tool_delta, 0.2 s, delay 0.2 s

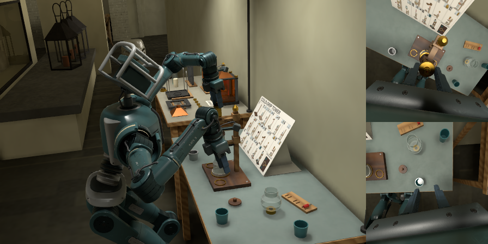R 103 629 1209, 25 96 8, 34 -1 -94, 36. L 121 529 1626, 18 98 9, 43 0 -90, 39. Base. Camera 897, -2 35 94, 100 7 0

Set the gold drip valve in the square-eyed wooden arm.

R500500500 L496502505499500501461 B500500500
